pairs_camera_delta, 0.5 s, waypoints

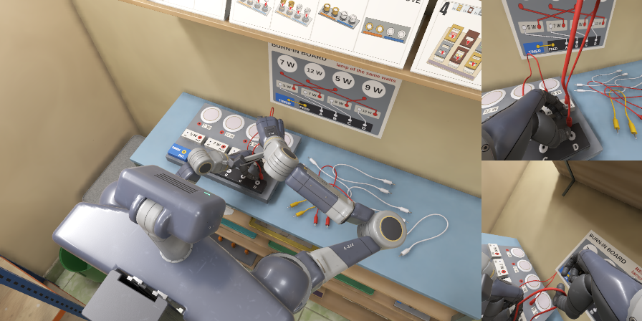R 69 -77 1147, 1 12 99, -17 -98 12, 6, tips 17 32 106, 18 62 108, 6 44 75, -10 40 66, -21 39 59. L 60 45 1313, 58 63 51, -49 78 -39, 20, tips 15 -29 124, 24 -64 126, 6 -65 125, -10 -40 66, -21 -39 59. Base. Camera 1202, -9 -54 -83

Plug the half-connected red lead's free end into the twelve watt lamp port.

R: position x=+0 y=+0 z=+0 thumb thumb_x=+1 thumb_y=+0 thumb_z=-1 index index_x=+0 index_y=+0 index_z=+0 middle middle_x=+0 middle_y=+0 middle_z=+0 ring ring_x=+0 ring_y=+0 ring_z=+0 little little_x=+0 little_y=+0 little_z=+0 | L: position x=+8 y=+3 z=-4 grip=-5 thumb thumb_x=+0 thumb_y=-3 thumb_z=+0 index index_x=+0 index_y=+5 index_z=+0 middle middle_x=+0 middle_y=+4 middle_z=+0 ring ring_x=+0 ring_y=+0 ring_z=+0 little little_x=+0 little_y=+0 little_z=+0 | base forward=+0 left=+0 turn_left=+0.0
